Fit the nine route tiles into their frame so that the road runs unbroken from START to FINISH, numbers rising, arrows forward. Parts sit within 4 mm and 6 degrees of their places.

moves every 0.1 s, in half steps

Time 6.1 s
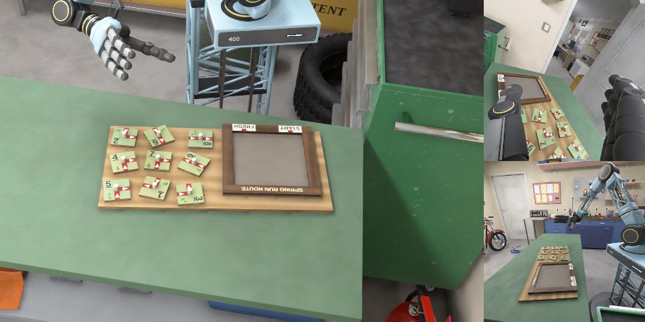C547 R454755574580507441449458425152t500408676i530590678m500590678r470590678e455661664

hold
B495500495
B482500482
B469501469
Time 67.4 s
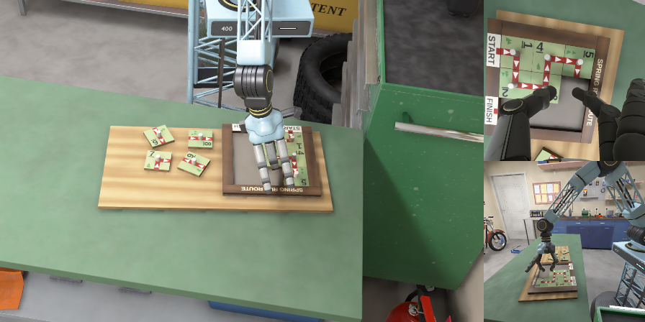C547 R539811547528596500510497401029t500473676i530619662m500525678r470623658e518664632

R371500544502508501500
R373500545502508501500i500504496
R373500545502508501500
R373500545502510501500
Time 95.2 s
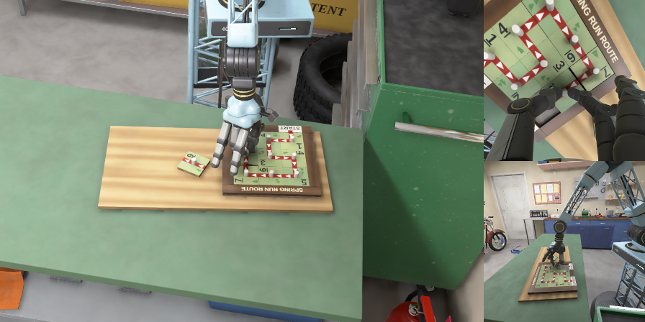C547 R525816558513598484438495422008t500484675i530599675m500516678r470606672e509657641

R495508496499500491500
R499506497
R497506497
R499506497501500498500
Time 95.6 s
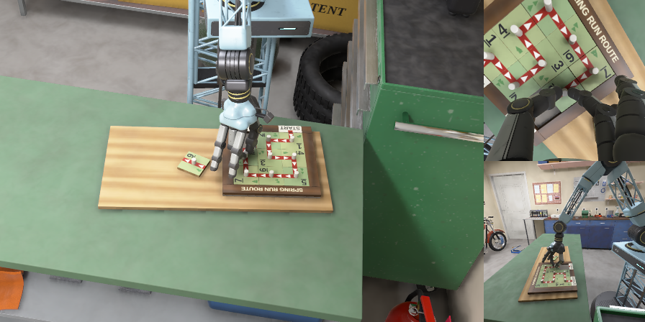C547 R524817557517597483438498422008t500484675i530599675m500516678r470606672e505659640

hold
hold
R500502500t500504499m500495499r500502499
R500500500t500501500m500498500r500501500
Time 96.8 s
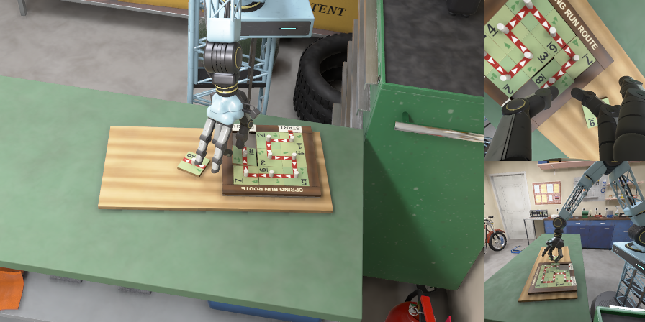C547 R515812555517597482431498427022t500477676i530605671m500523678r470609670e503657644

R376498475498530499500t500496500i500515489r500514489
R381500474496530498500i500512490
R406502482497524501500i500508494r500507494
R437504489497516501500i500505496
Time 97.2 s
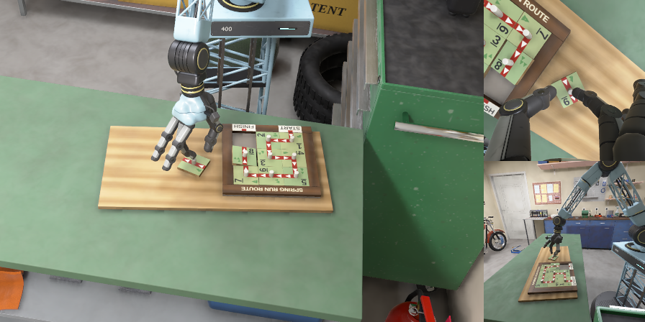C547 R490812550513596477418498443028t500473676i530623658m500525678r470623658e495658644

R470504494499508502500
R488504497499504502500r500501499
R498502499i500501499
R502502501
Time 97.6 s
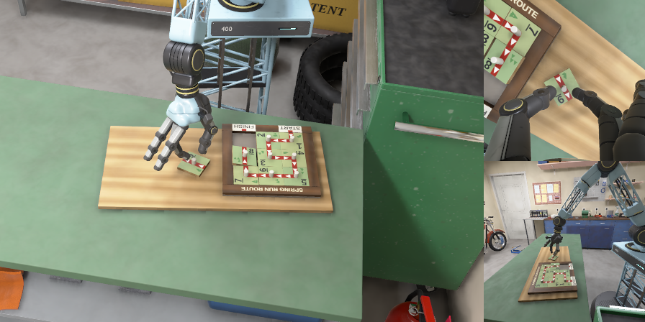C547 R488813550512596476416497446028t500473676i530624657m500525678r470624657e494659643

R502502501500500500500
hold
R500500500
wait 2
R500508500t500503500m500498500
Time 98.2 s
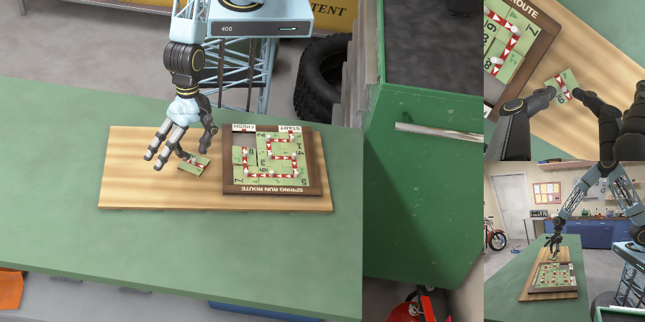C547 R488813550512596476416497446028t500473676i530625657m500525678r470624657e494659643

R501518498501500498500t500505500m500496500
R501526498
R498528499t500505500m500496500
R500522500t500505500m500496500
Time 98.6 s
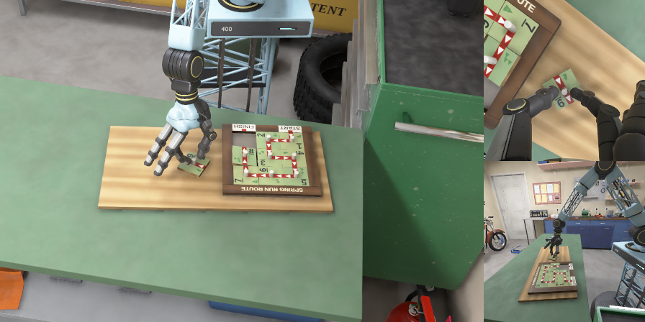C547 R488817549513596477416498446020t500478676i530625657m500521678r470624657e492661640

R500514500t500505500
R500508500t500505500m500496500
Rt500504500m500496500
Rt500504500
Rt500504500m500501500
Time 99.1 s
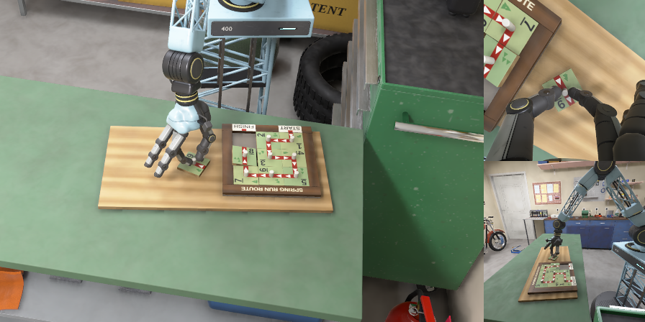C547 R488819550513596477416498446011t500484676i530625657m500517678r470624657e492662639

R500504500t500501499i500499501m500498499
R500502500t500503498i500495505m500493497r500495504
Rt500504498i500493506m500490497r500493506
R498500499i500493506m500491497r500493506
R500496500i500492506r500492506
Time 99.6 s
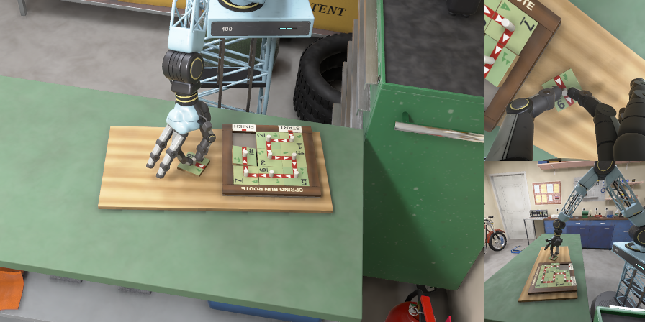C547 R488819549513596477416498446009t500483675i530618662m500515677r470618663e492662639

R500492500t500504499i500492506m500494498r500492506
R502480501t500502499i500492506m500497499r500492506
R503470503500502500500i500494504m500498499r500493505
R511460509499510502500i500497502r500497502
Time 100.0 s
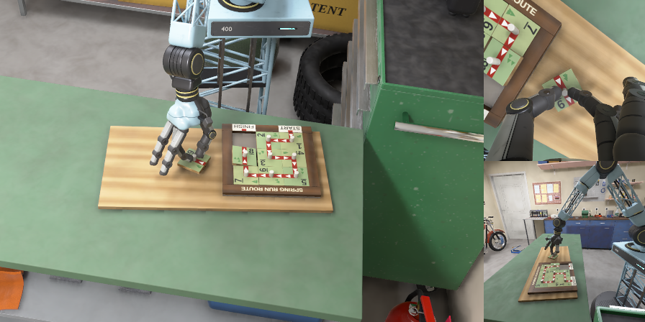C547 R488814550512596476415498447010t500483675i530609669m500516678r470609669e493660641

R524458516499520502500i500500499r500501499e540470534
R538466524499532502500t500502500i500500499r500502498e548468535
R543478531500538504500m500496499r500501499e555472534
R549488533500540504500t500503499i500498501m500494498r500497501e561476530
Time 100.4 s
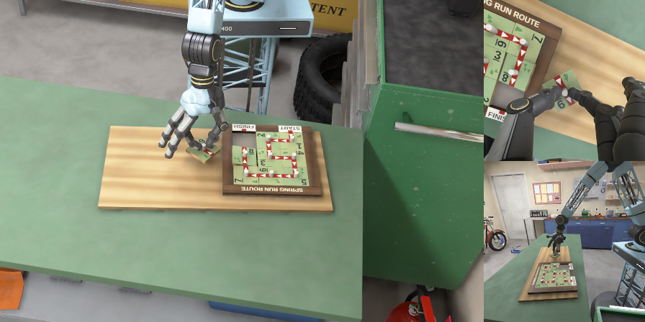C547 R495808555504596474406496468010t500483676i530609668m500516677r470610668e503654648

R548494531500540504500t500504499i500496503r500495503e562482523
R546498530500538504500t500505498i500495503m500493497r500493504e562486517
R542498528500536504500i500493504r500493504e563488515
R542500528500536504500i500492504r500492504e562490513
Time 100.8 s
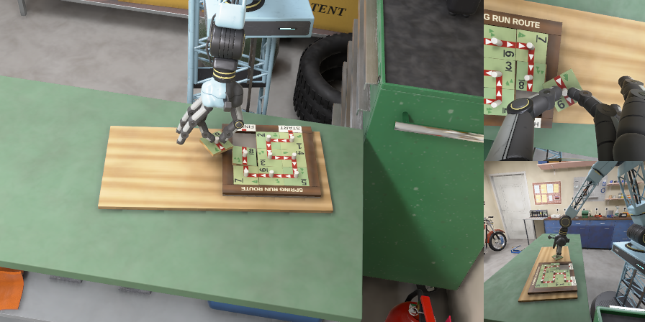C547 R504808560496596474401493491009t500484675i530604671m500515677r470603672e515651652

R542498528501536503500i500493504m500493498r500493504e561494515
R542500528503536503500i500494503r500494503e559496514
R544498529502536505500e555498514
R542500528502536505500e549498512
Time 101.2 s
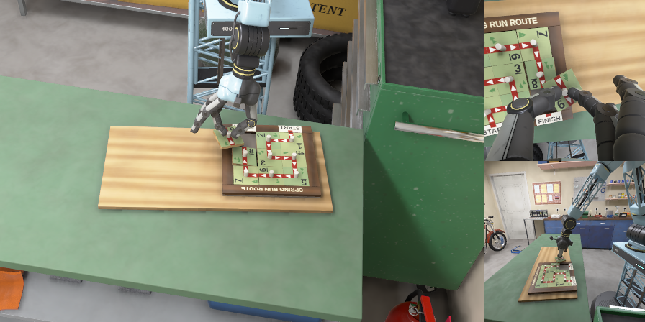C547 R513807567485596477402490520009t500484675i530596675m500515677r470596676e527650655

R542500528503538503500e550500510
R543500527503538503500e553502509
R539500525503534503500i500498501
R534502523501528503500
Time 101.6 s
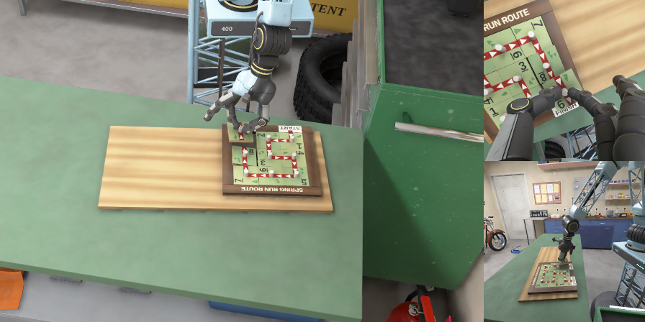C547 R522807573478596483411487543009t500484675i530595676m500515677r470596676e537650657

R524506516501522503500
R514512508
R504516502
R500518500t500504499i500501500m500494498
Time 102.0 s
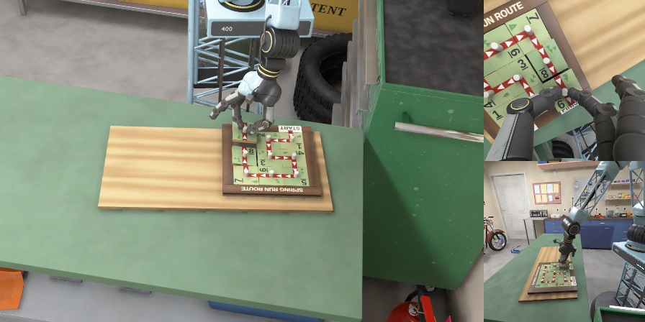C547 R524810574476596485414486550009t500484675i530595676m500515677r470596676e542651657

R499516502t500502499i500504498m500497499r500503498
R502512501i500509496r500508496
Ri500511494r500511495
Ri500510495r500510495
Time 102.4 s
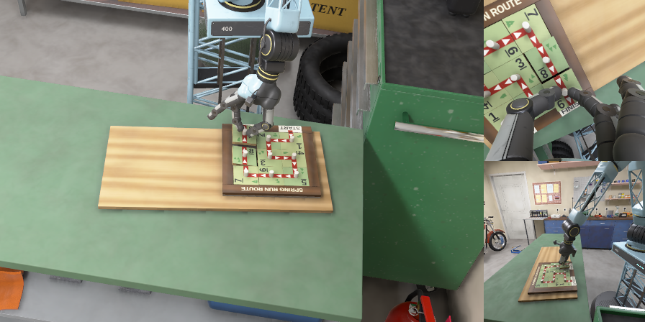C547 R524812574476596485414486550009t500483675i530604672m500516678r470604672e543652655

hold
Ri500504497r500504497
hold
hold
R499504497501502498500
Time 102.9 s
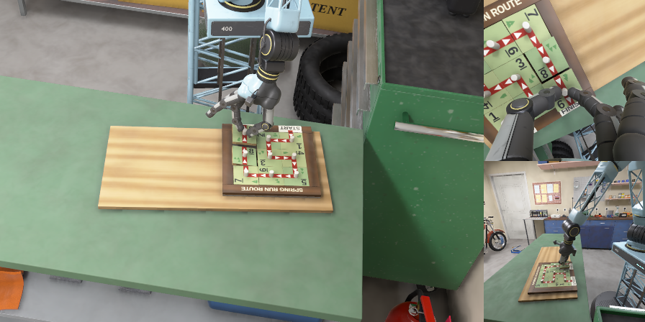C547 R524812574476596485414486549009t500483675i530609669m500516678r470609668e543652655

R499508497502502496500
R499510497
R500510500
R503508497
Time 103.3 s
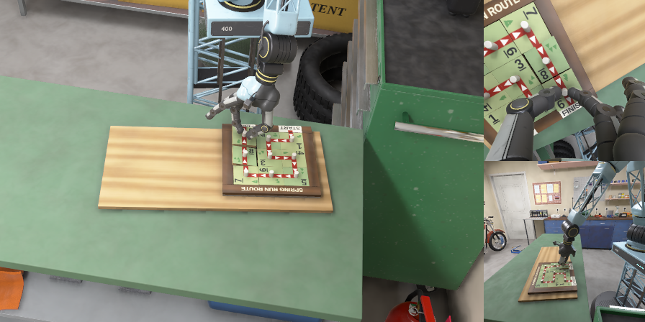C547 R524814574478596486414487550009t500483675i530609668m500516678r470610668e542653653

R507506494
R502506496494500493500
R497510503489500489500
R493512506489500489500
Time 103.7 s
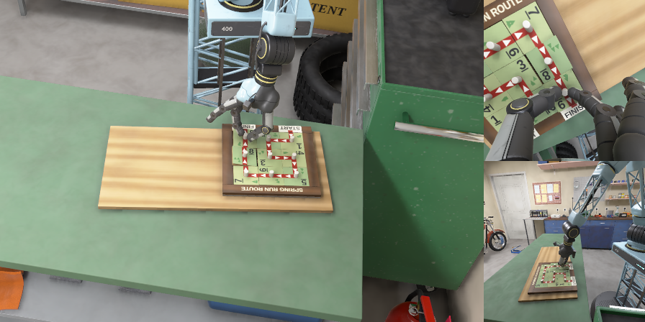C547 R525815573481597483414492551009t500483675i530609668m500516678r470610668e541653652

R496510505492500492500
R499508502
hold
R500504500
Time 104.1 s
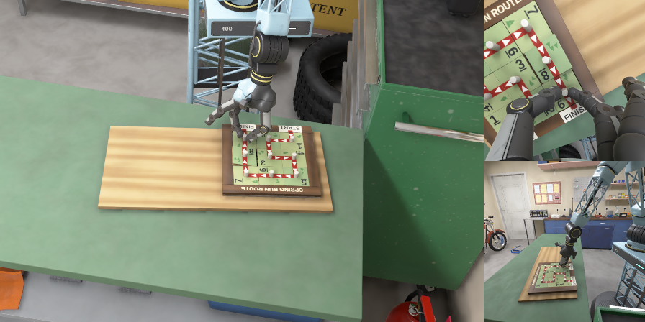C547 R524817574484597479414497551009t500484675i530609668m500516678r470610668e539653652

R500502500
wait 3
Rt500501500i500501500m500498499
Rt500500501i500501500m500499500
R500500500t500499500i500499500m500501500
Ri500499500m500501500
Rt500498500m500501500
Rm500502500
Rt500493500i500501499m500505500r500501499
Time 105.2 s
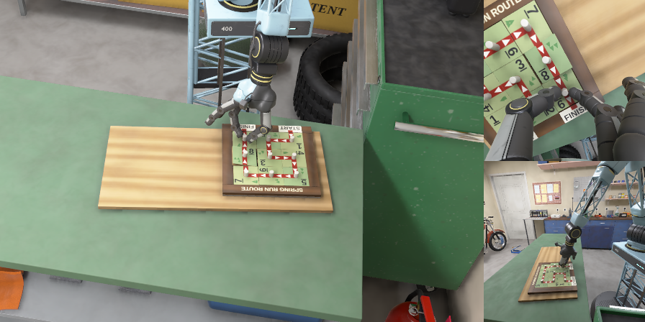C547 R524817574484597479414497551012t500482675i530609668m500518678r470610668e539653652

Rt500488500i500508495m500509500r500508495
Rt500483500i500512492m500511500r500511492
Rt500482500i500512492m500509500r500511492
Rt500484500i500508494m500506500r500507494
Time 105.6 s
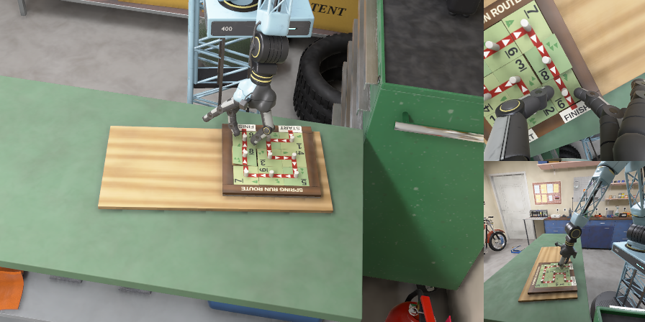C547 R524817574484597479414497551040t500466675i530621660m500529678r470620660e539653652

Rt500488500i500504496r500505496
R500498500t500497500i500502498
Rt500501500
R500492500t500505501
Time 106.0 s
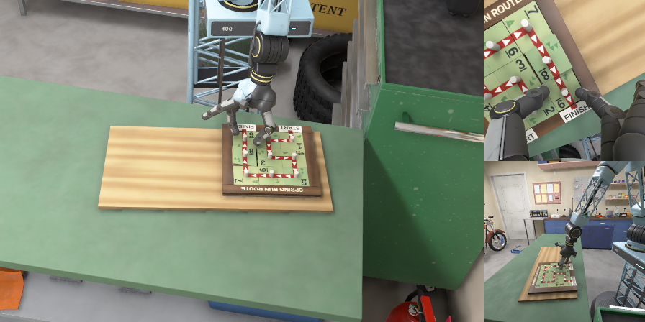C547 R524817574484597479414497551047t500460675i530624657m500531678r470624657e539653652

R500484500t500506501
R500470500
R502458496t500504500r500500499
R504444491
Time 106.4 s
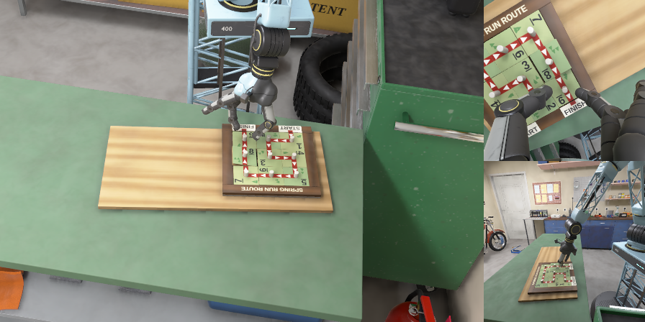C547 R524811573484597479414497551042t500465676i530624657m500531678r470624658e537650657

R508432482r500501499
R511424474
R514420471
R516422468
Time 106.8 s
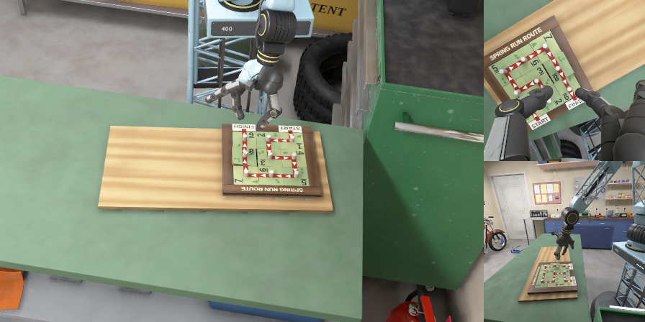C547 R527794568484597479414497551041t500466676i530624657m500531678r470625656e534646665

R516426468e482490523
R514438467e486494514
R513450469
R514466471
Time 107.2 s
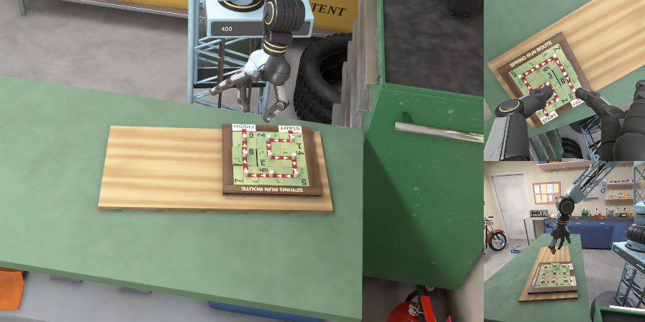C547 R530782561484597479414497551041t500466676i530624657m500531678r470625657e532645669

R513478475
R508488482
R505496489
R502500494
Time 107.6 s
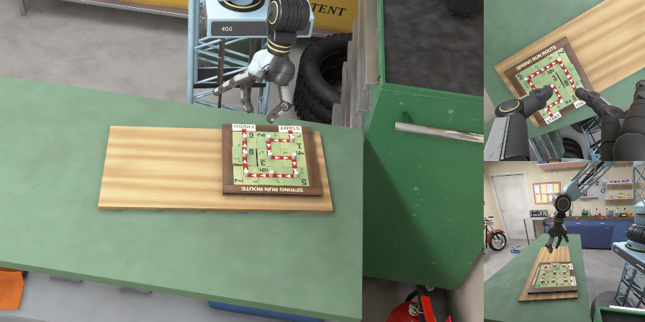C547 R532780558484597479414497551041t500466676i530624657m500531678r470625657e533645667

hold
hold
hold
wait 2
R500500500500498500500t500504500m500497500
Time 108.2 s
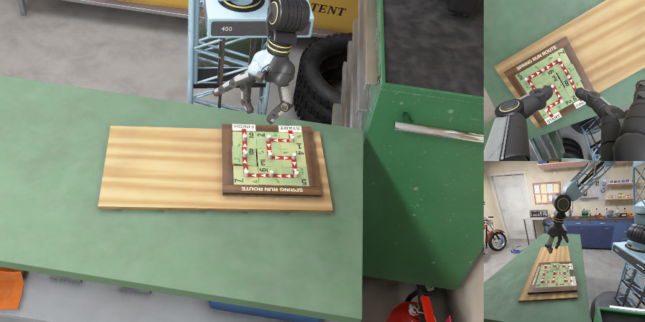C547 R531780558484597479414497551041t500466676i530624657m500531678r470625657e533646667

R500498500500496500500t500505500m500495500
R497498501502492501500t500505500
R494500500501488503500t500501500m500498500
R492502499500482504500t500504499i500497503m500494499r500496503
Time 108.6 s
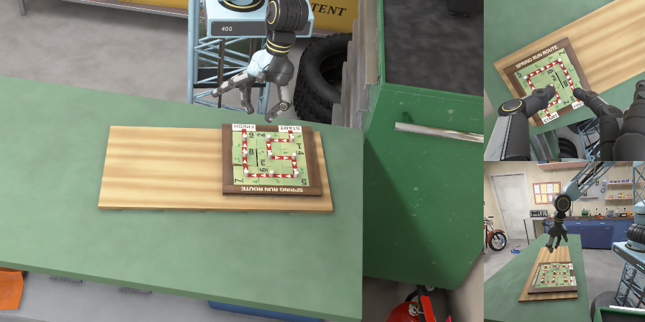C547 R531780558485597479411496545033t500471676i530624657m500527678r470625657e532645667

R492504499500480504500t500501500i500501500m500499500r500499500
R492508499502478505500t500504499i500498502m500495499r500498502
R493516497502478505500t500500501i500501499m500501500r500502498
R493526497502478505500r500502499
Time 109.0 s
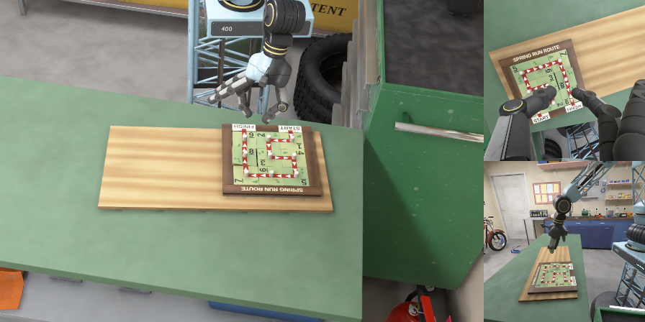C547 R529782557485596478405492530027t500473676i530623658m500523677r470623658e531646666

R492534499500478504500m500502501
R492544499500478504500i500502498
R492552499500478506500t500501500
R494560498500478506500
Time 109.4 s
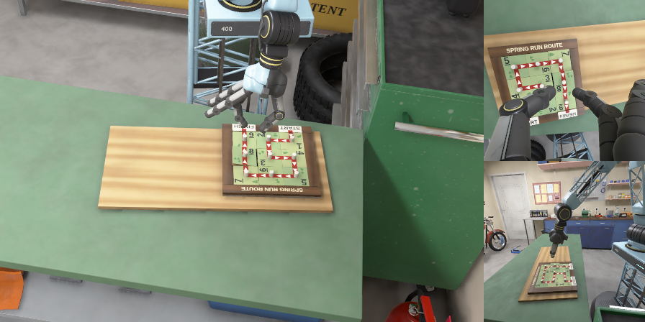C547 R527792557485596476402488514030t500472676i530623659m500525678r470625657e532648661

R494560500500478504500
R491560501500478504500
R492554499498480504500
R496548500498484504500
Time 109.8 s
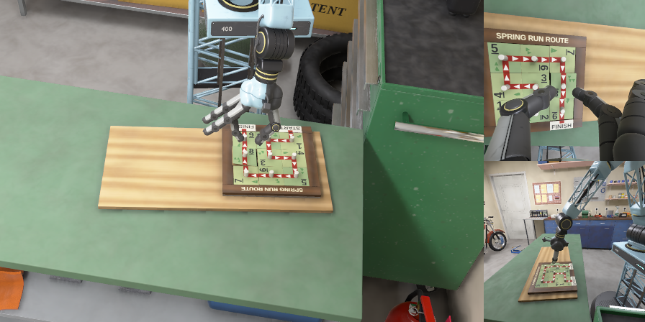C547 R526804557485595474401485499029t500473676i530623659m500525678r470625657e533651654

R496538498498490504500
R498528499i500503497
R500520500
R499510502
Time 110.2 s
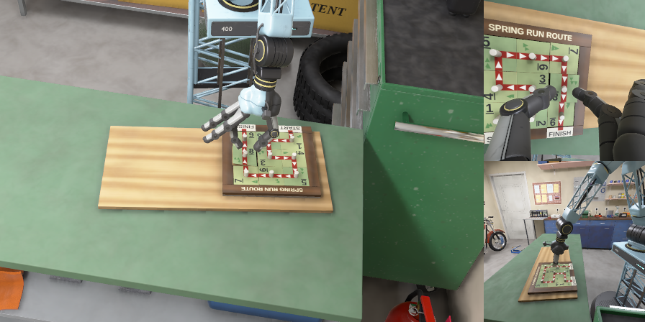C547 R526810556485595473401483496029t500473676i530623659m500525678r470625657e535653650

R499506502
hold
R500500500
hold
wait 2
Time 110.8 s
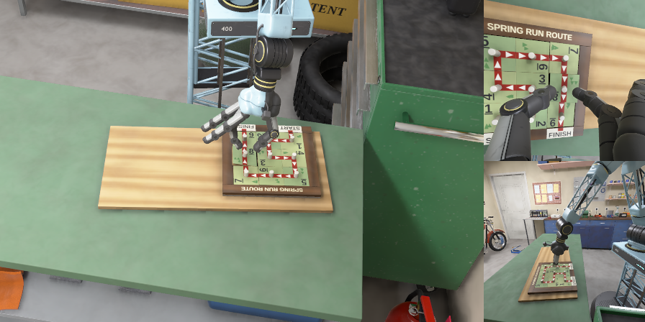C547 R526810557485595473401483496029t500473676i530622659m500525678r470625657e535654649

R497508501t500505500i500502498m500496500
R496516500t500506500m500495500
R494526500t500506500m500494500
R496526498t500506500m500494500
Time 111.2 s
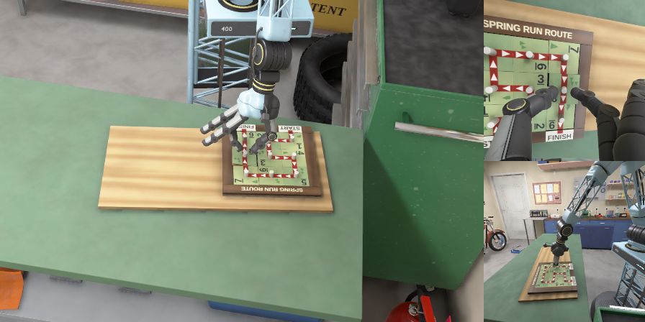C547 R525812557485595473401483496022t500477676i530622660m500522678r470625657e535655647

R497522501t500506500m500494500
R499514502t500506500m500494500
R500506500t500506500m500494500
Rt500506500m500499500
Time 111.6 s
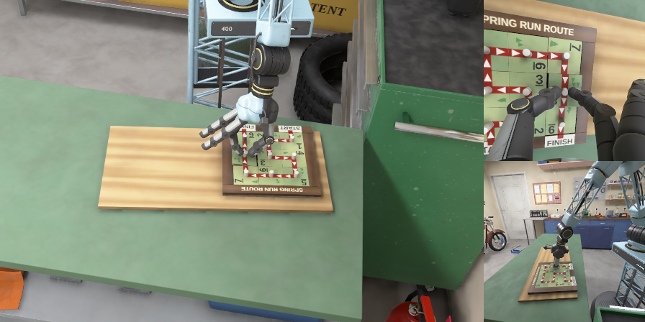C547 R525816557485595473401483496010t500483677i530621660m500516679r470625657e536656645

Rt500502499m500495498
Rt500504498i500500499m500490496r500497503
Rt500505497i500495504m500488495r500492507
R498500499t500506497i500492506m500488495r500491508
Ri500493505m500489496r500491507
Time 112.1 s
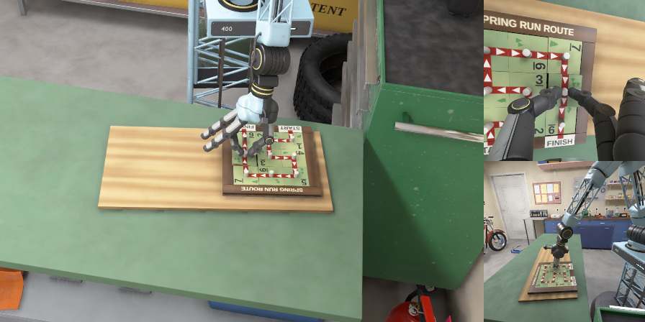C547 R525816557485595473401484496008t500484676i530614666m500515678r470619662e536656645

R500498500i500496503r500491507
R502498501i500499501r500492506
R504498500r500492505
R504500500r500496502
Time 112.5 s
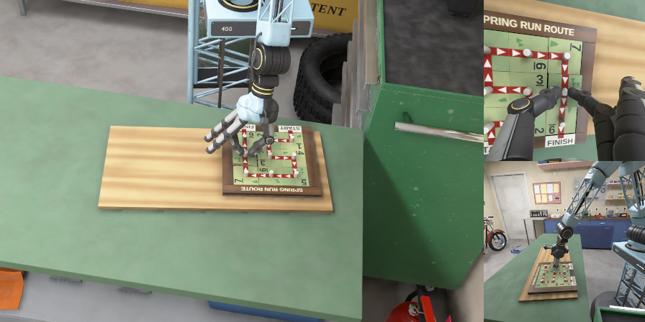C547 R525816557485595473401483496008t500484676i530608670m500515678r470609670e537656645

R504500500
R502500501501500498500i500499500r500496502
R500500500500500496500r500493504
R498502499499500491500
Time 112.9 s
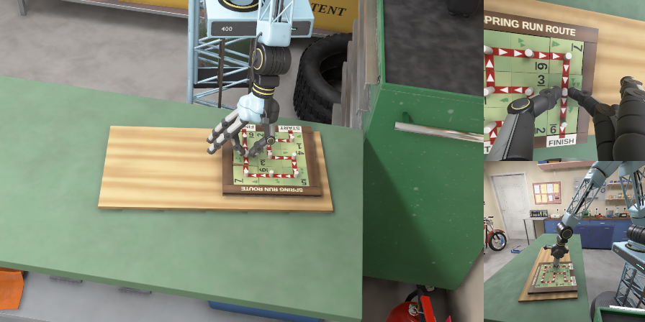C547 R526816557486595473401485496008t500484676i530607671m500515678r470604672e536656645

R497504501500500489500i500495503r500494503
R496506500501500487500t500506498i500493504
R496506500502500486500
R496504498501498487500r500497501
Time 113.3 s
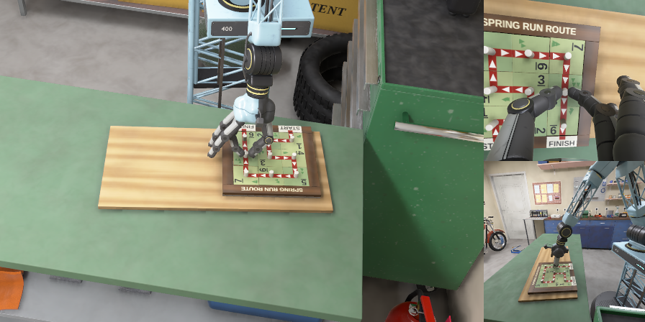C547 R525817557494596473400493497008t500484676i530601674m500516678r470598675e526656644

R496506498
R500504500500500496500i500498501r500497501
hold
hold
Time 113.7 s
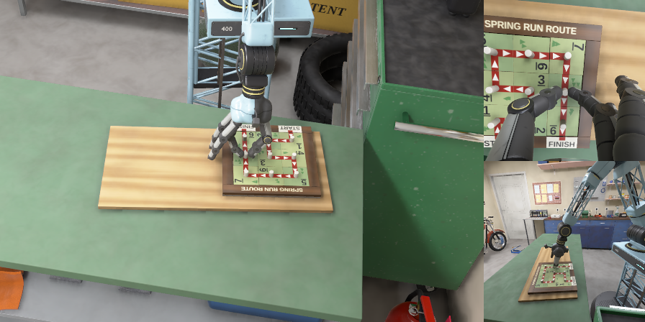C547 R525817557498596473400497496008t500484676i530599675m500516679r470595676e521656643

R500502500
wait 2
Rt500503499m500494498
R500500500t500501500m500499500
R500498500t500499500m500501500
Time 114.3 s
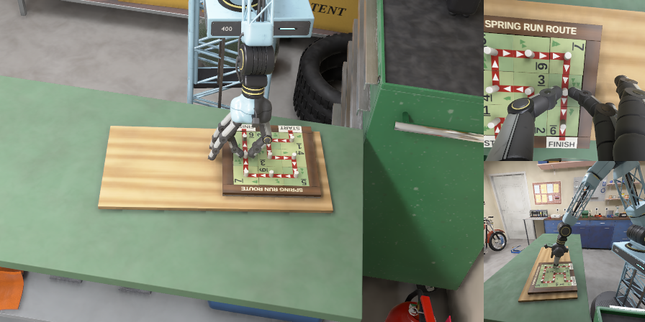C547 R525817557498596473400497496009t500484676i530599675m500516679r470595676e521656643

R500496500t500499500
R500488500t500499500m500501500
R500478500t500498500
R503464499t500494499i500502499m500505499r500502499
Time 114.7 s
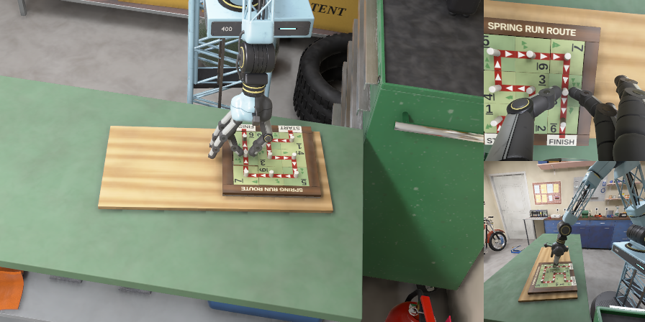C547 R525815557498596473400497496012t500483676i530599675m500518679r470595676e521655645

R506452496t500491499i500513492m500507499r500515492e493482532
R512438492t500489500i500519488m500510499r500517491e495478539
R517428490t500488500i500519487m500510500r500517490e498478542
R525420487i500513490r500516489e503478545
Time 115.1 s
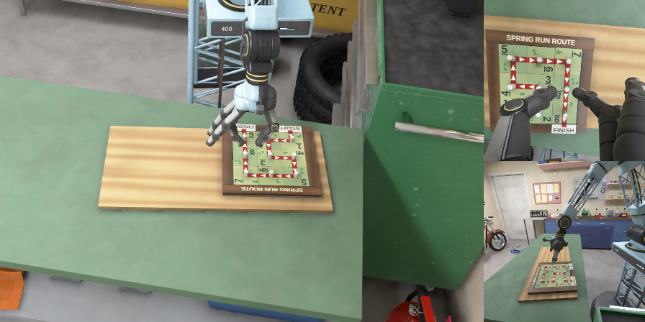C547 R527803555498596473400497496031t500472676i530616665m500527678r470610668e521651653

R528418484i500508493r500513490e505480541
R530424484t500497500e505484535
R528432484i500503497r500505496e506488528
R528446484e506494518
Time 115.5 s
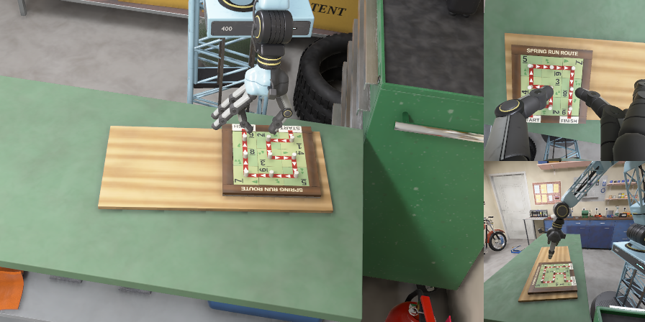C547 R532789552498596473400497496040t500467676i530623658m500531678r470623659e522647661

R528458484i500501499
R526472485
R520484489
R511494494
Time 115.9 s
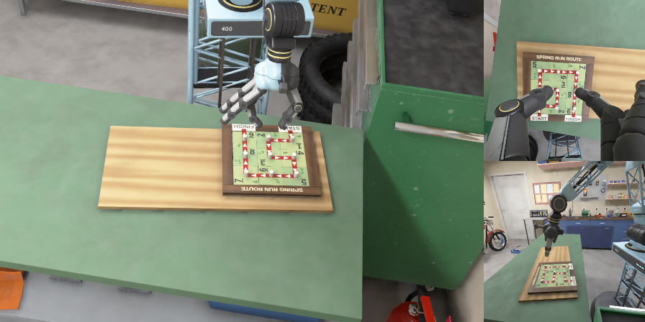C547 R538780549498596473400497496041t500467676i530624657m500531678r470625657e523647662

R506498496
hold
hold
hold
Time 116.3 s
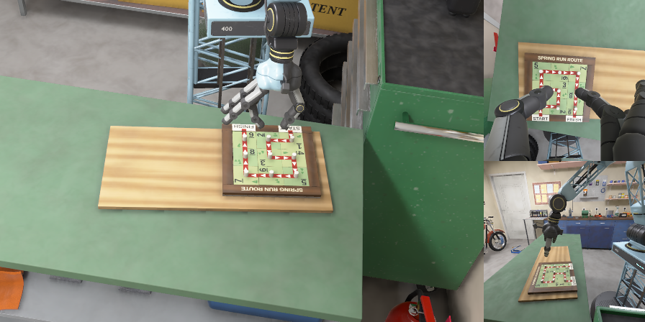C547 R539780548498596473400497496041t500467676i530624657m500531678r470624657e523647661

hold
hold
hold
hold
